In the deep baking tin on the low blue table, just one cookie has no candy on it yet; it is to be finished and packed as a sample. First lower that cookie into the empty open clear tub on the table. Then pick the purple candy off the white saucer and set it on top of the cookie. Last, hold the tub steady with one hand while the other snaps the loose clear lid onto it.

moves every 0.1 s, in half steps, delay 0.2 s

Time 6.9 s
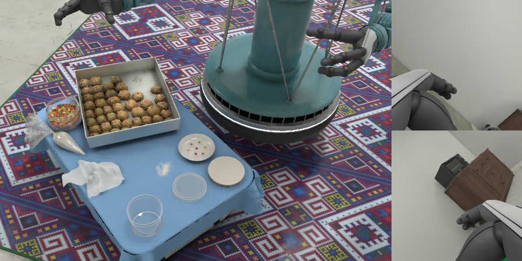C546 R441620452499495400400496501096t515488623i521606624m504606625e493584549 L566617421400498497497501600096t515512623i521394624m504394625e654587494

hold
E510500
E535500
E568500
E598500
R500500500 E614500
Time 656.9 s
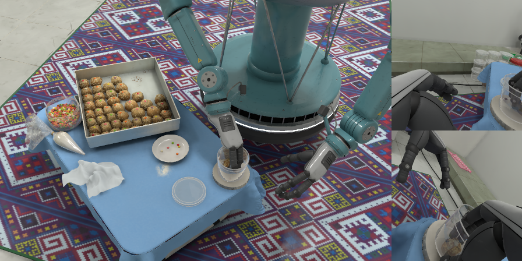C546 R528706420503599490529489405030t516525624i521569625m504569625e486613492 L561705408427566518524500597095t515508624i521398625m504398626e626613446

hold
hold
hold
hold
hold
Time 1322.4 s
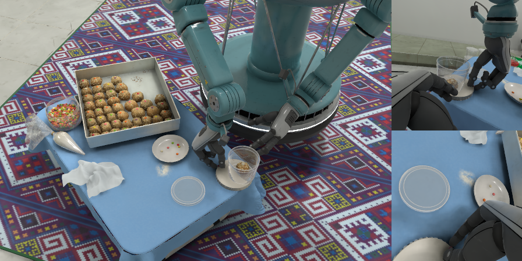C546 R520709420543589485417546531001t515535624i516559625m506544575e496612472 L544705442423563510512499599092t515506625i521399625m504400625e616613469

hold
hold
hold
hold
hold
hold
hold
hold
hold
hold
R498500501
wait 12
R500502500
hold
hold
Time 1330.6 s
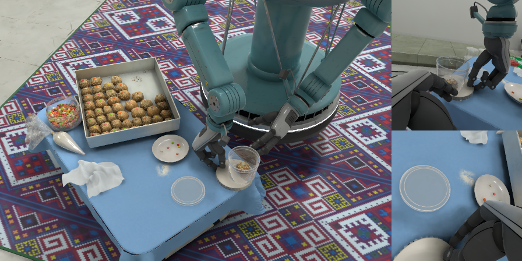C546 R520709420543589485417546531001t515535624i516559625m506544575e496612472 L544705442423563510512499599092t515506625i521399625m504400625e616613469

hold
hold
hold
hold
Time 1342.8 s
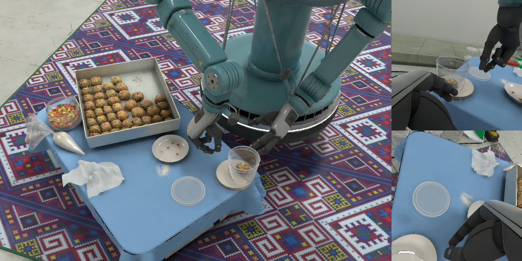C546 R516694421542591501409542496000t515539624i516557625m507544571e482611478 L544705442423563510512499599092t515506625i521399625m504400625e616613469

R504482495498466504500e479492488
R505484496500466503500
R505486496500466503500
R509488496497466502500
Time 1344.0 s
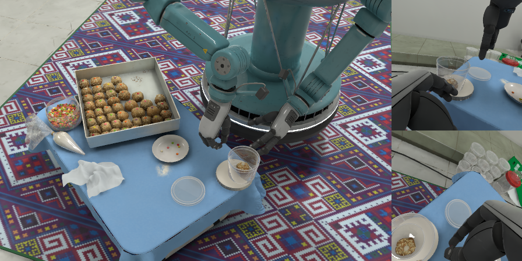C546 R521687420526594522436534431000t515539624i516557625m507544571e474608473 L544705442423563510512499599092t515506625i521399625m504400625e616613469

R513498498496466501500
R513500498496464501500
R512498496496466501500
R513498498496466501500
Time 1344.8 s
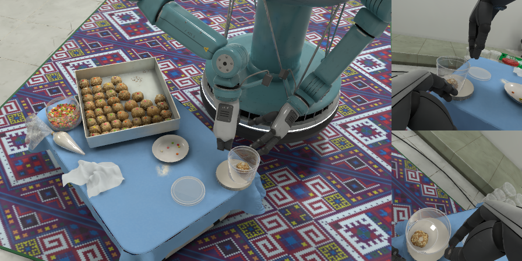C546 R526686418512596526477528407000t515539624i516557625m507544571e470605469 L544705442423563510512499599092t515506625i521399625m504400625e616613469

R515502497496466498500
R513506498499466498500
R515506497499466498500
R518506497498466497500
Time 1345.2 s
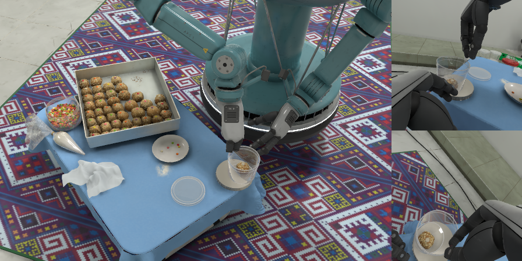C546 R529687418506597525502525403000t515539624i516557625m507544571e469604465 L544705442423563510512499599092t515506625i521399625m504400625e616613469

R518506497498466497500
R515508497498466497500
R515506497498466497500e500486470
R513506498499468498500
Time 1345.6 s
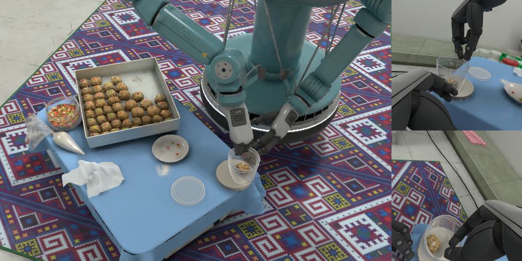C546 R533689417501597525526524406000t515539624i516557625m507544571e470602461 L544705442423563510512499599092t515506625i521399625m504400625e616613469

R513506498499472498500
R510504497499480498500
R506502498499488498500
hold
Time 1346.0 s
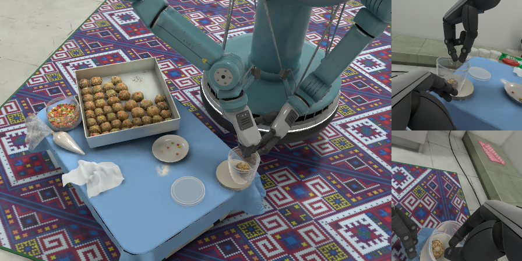C546 R535690417497597523547522414000t515539624i516557625m507544571e470600456 L544705442423563510512499599092t515506625i521399625m504400625e616613469

hold
hold
R502508499503500500500
R502516499
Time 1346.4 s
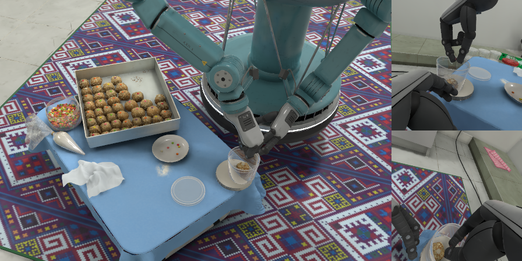C546 R536690417497597523550521416000t515539624i516557625m507544571e471600456 L544705442423563510512499599092t515506625i521399625m504400625e616613469

R502520499503500500500
R501520502
R501518502502500499500
R500514500
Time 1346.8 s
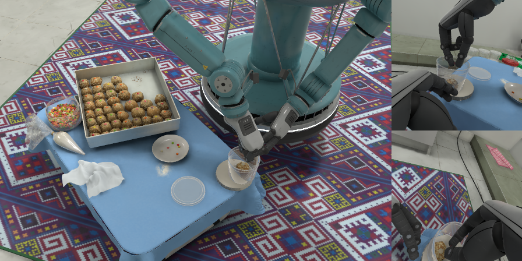C546 R536694417496597525550523416000t515539624i516557625m507544571e473600455 L544705442423563510512499599092t515506625i521399625m504400625e616613469

R500512500
R498512501
R498512501
R500512500
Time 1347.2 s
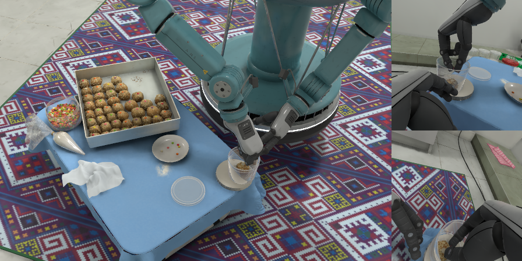C546 R536697417497597525550523417000t515539624i516557625m507544571e475601455 L544705442423563510512499599092t515506625i521399625m504400625e616613469

R502510499
R500510500
R500508500
R500508500
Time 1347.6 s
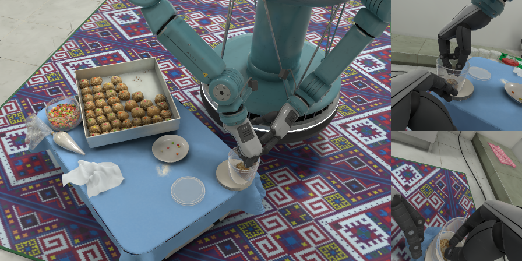C546 R536699417497597525550523417000t515539624i516557625m507544571e477602455 L544705442423563510512499599092t515506625i521399625m504400625e616613469

R500506500
hold
R500502500
R500502500
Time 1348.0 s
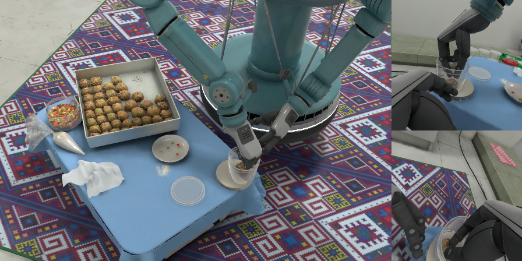C546 R536700417497597525550523417000t515539624i516557625m507544571e478602455 L544705442423563510512499599092t515506625i521399625m504400625e616613469

hold
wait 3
R500502500
R500504500
R501504502499500498500
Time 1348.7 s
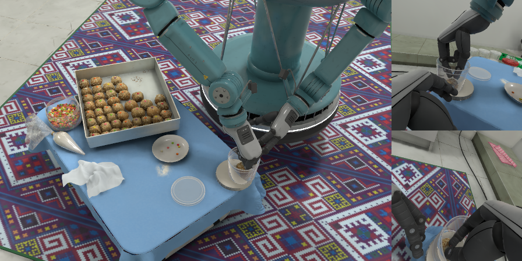C546 R536701417497597525550523417000t515539624i516557625m507544571e478602455 L544705442423563510512499599092t515506625i521399625m504400625e616613469

hold
hold
hold
R499500498
R499502498497500500500
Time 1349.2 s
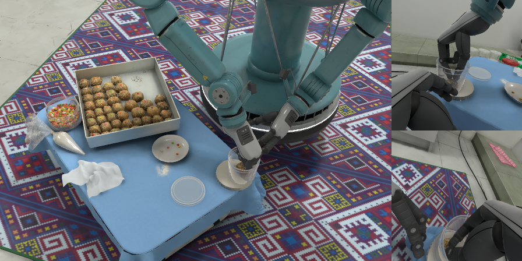C546 R536701417497597524550522416000t515539624i516557625m507544571e478603456 L544705442423563510512499599092t515506625i521399625m504400625e616613469

hold
hold
R500502500
hold
hold
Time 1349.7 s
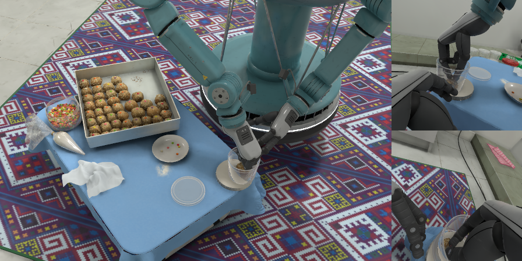C546 R536701417498597523550521416000t515539624i516557625m507544571e478603456 L544705442423563510512499599092t515506625i521399625m504400625e616613469

hold
R500500500499500498500
hold
R500502500
R500502500
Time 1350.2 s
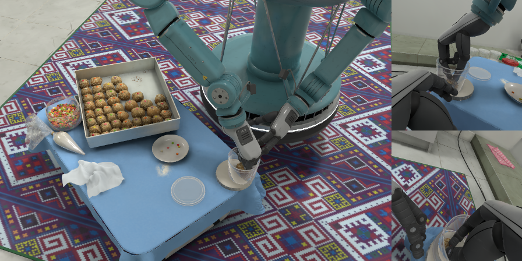C546 R536702417498597523550521416000t515539624i516557625m507544571e478603457 L544705442423563510512499599092t515506625i521399625m504400625e616613469

R500502500
hold
hold
Rt501503500i500499500
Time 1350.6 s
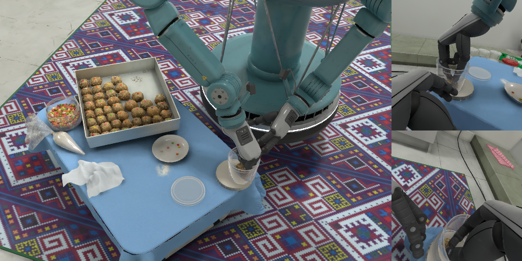C546 R536702417498597523550520416000t515539624i516556625m507544571e478603457 L544705442423563510512499599092t515506625i521399625m504400625e616613469

R498500501
hold
hold
hold
hold
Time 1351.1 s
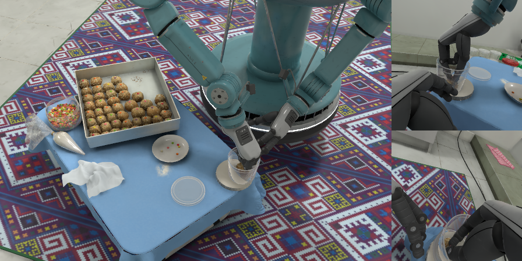C546 R536702417498597523550520416000t515539625i516557625m507544571e478603457 L544705442423563510512499599092t515506625i521399625m504400625e616613469

hold
Rt500501500i500499500
R500500500t499500500i500499500
Rt500499500i500501500
Rt500498500i500502500
hold
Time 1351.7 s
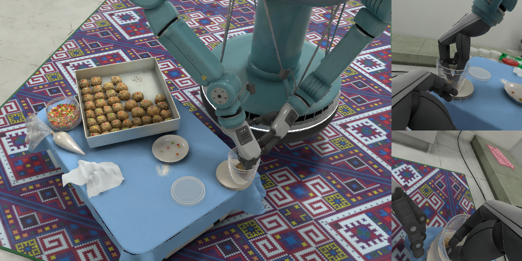C546 R536702417498597523550520416000t515538625i516557626m507544571e478603457 L544705442423563510512499599092t515506625i521399625m504400625e616613469

Ri500502500
Rt500498500
Ri500499500m500500502
Ri500499500
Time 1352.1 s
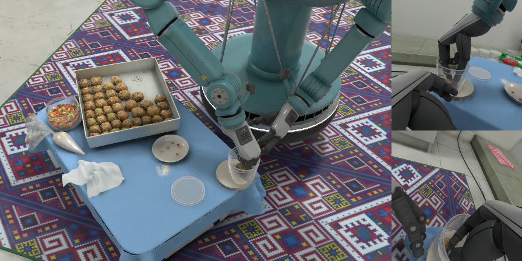C546 R536702417498597523550521416000t515537625i516559625m507544571e478603457 L544705442423563510512499599092t515506625i521399625m504400625e616613469

hold
Rm500500502
hold
Rt501498500
hold
Rt501497500m499501501
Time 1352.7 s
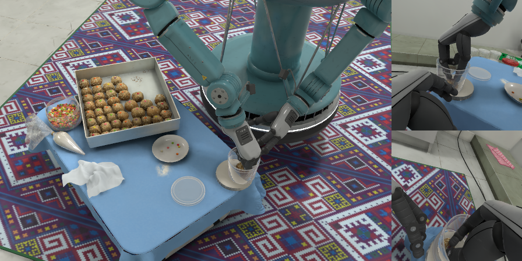C546 R536702417498597523550520416000t515537624i516558625m507543573e478603457 L544705442423563510512499599092t515506625i521399625m504400625e616613469

hold
Rt500496500
Rt500495501
Rm500502501 L505500496t500503499i500498500m500497500
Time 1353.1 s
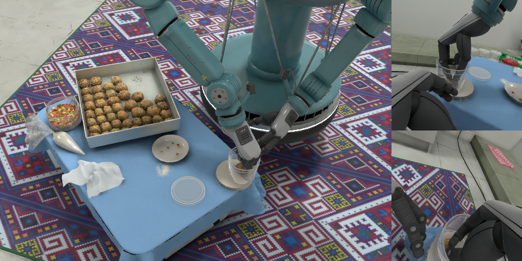C546 R536702417498597523550520416000t515538624i516558625m506543573e478603457 L544705442423563510512499599092t515506625i521399625m504400625e616613469

Rt500494501 L515500487500504500500
Rt500494501 L528500477499508498500
Rt500493501 L540498466499510498500
Rt500492502m501502502 L543498461499512498500
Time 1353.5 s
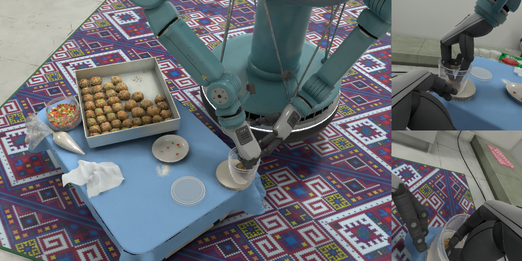C546 R536702417498597523550520416000t515538623i516558625m506543572e478603457 L547705439424564512515500599096t515509624i521397625m504397625e620613468

L543500454499512498500
L538500450499510498500
Rt501491502 L530500446500508500500
L520500443500508500500
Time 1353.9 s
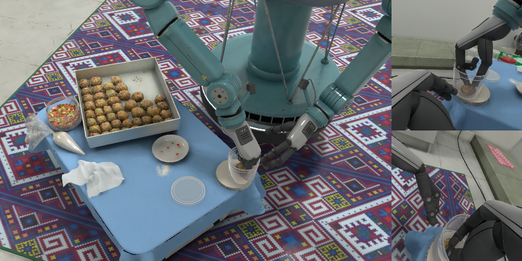C546 R536702417498597523550520416000t515537624i516558625m507543572e478603457 L556704430426565517523500597096t515509624i521397625m504397625e628613459

Rt501491502 L515500439500508500500
L510500439500506500500
Rt501490502m499502503 L507500438500504500500
L491498447500504500500
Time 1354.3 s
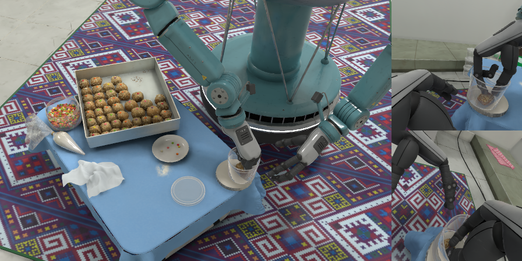C546 R536702417498597523550520416000t515537624i516558625m507543572e478603457 L559704418427565521528500596096t515509624i521397625m504397625e629612448

L468498464500504500500
L449498481
Rt502490502 L440498496
L440498506
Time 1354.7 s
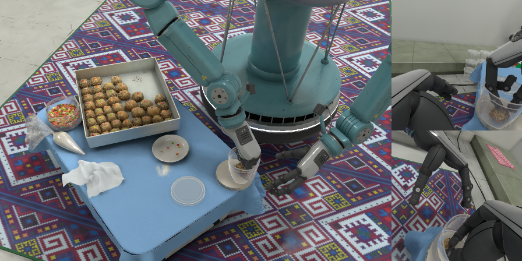C546 R536702417498597523550520416000t515536624i516558625m506543573e478603457 L554704409427565523531500595096t515509624i521397625m504397625e622612441

Rt502489502 L442498512
L452500513
L467500509
L480500507
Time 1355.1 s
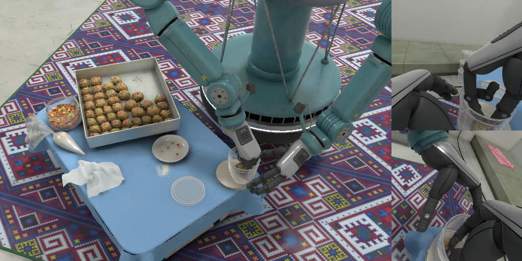C546 R536702417498597523550520416000t515536625i516558625m506543573e478603457 L542704411427565523531500595096t515509624i521397625m504397625e614613442

Rt502489501m500503503 L484498505
L488500504
L488500504
L491500504
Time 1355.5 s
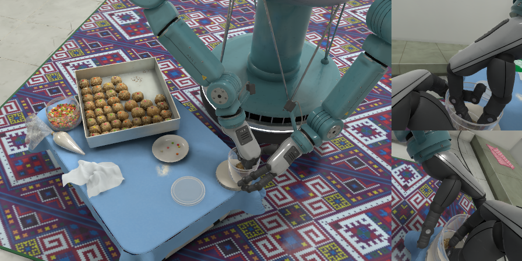C546 R536702417498597523550520416000t515537624i516558625m506543573e478603457 L538704413427565523530500595096t515509624i521397625m504397625e611613443

Rt502487502 L494500502
Rt502486502
Rm499503504
Rt501485503
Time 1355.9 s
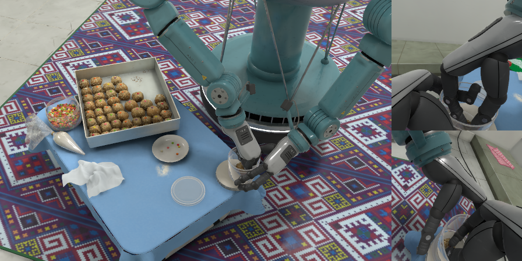C546 R536702417498597523550520416000t516538623i516558625m506543573e478603457 L537704413427565523530500595096t515509624i521397625m504397625e609613443

hold
Rt501484503
Lt500492501i500504500m500505500
Rm500504504 L501502502
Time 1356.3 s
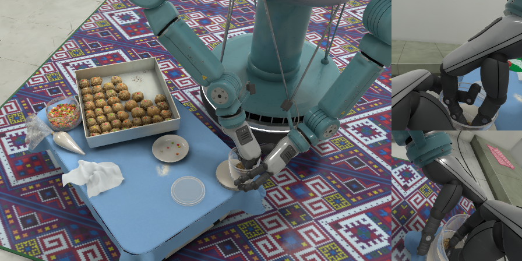C546 R536702417498597523550520416000t515536624i516558625m506543573e478603457 L537704413427565523530500595096t515509624i521397625m504397625e609613443

Li500505500
Rt502485502 Lt500496500i500504500m500505500
Rm501504504 Lt500501500i500501500m501500500
Lt500492501i500505501m500503500
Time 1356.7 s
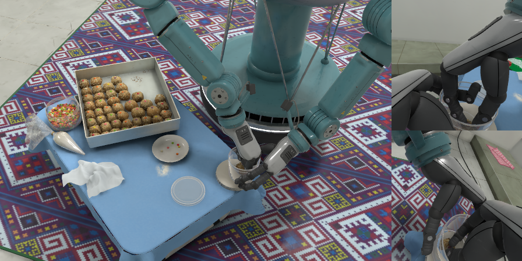C546 R536702417498597523550520416000t515536624i516558625m506543573e478603457 L537704413427565523530500595084t515501625i521403626m504402625e609613443

Rt502484502 Lt500499500i500502500
R498502501500500500500m500505504 Lt500493501i500504501m500503500
Lt500486500i500509501m500505500
Rm499505504 Lt500503499i500500499m500501500
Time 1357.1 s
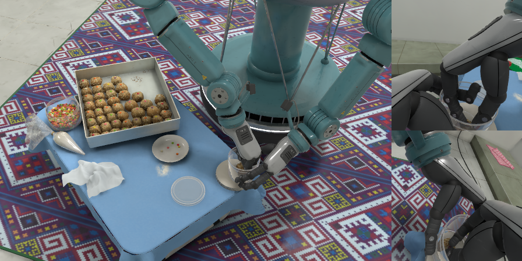C546 R536702417498597522550520416000t515537624i516558625m507543573e478603457 L537704413427565523530500595077t515498625i521407626m504405625e609613443

Lt500499500i500500499m500501500
Rt502483502 Lt500498500i500501500
Lt500497500i500502500m500501500
Lt500505499i500498500m500499500
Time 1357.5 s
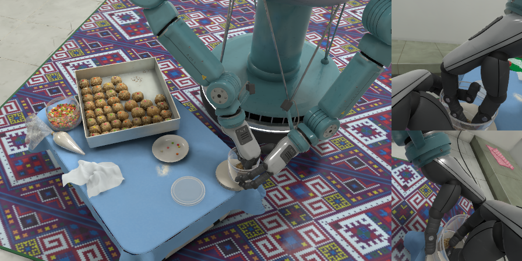C546 R536702417498598522550520416000t515537624i516558625m507544572e478603457 L537704413427565523530500595073t515496625i521409626m504407625e609613443

Rt502482503m499504505 Lt500506499i500497499
Lt500506499
Lt500502500
R500500500500500500500t502483502 Lt500498500i500502500m500501500
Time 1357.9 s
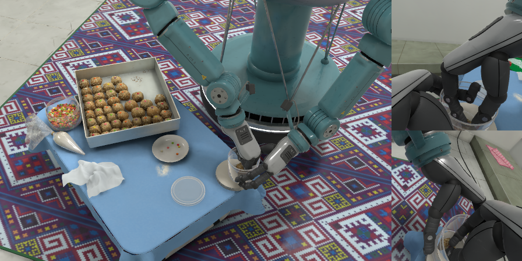C546 R536702417498598522550520416000t515536624i516558625m506543573e478603457 L537704413427565523530500595079t515501624i521407625m504406625e609613443

Lt500491500i500508500m500507500
Lt500487500i500512500m500512500
Lt500495501i500504501m500502500
Lt500496501i500503501
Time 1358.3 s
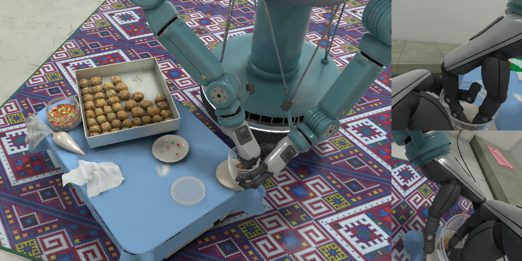C546 R536702417498598522550520416000t515536624i516558625m506543573e478603457 L537704413427565523530500595070t515496624i521411625m504412625e609613443

Rm500505505
Lt500494500i500505500m500501500
hold
hold
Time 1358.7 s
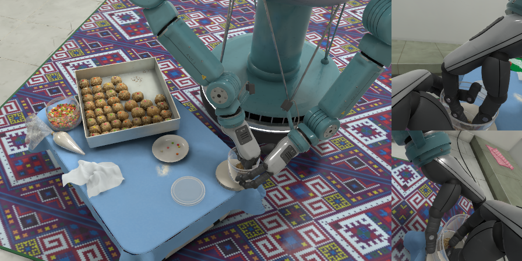C546 R536702417498598522550520416000t515537624i516558625m506543573e478603457 L537704413427565523530500595070t515496625i521411626m504410625e609613443

hold
Rt503482502
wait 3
Lt501493500i499506500
Rm499505506 Lt501490500i499509500m500503500
Rt503482503 Lt501489500
hold
Li500509500
hold
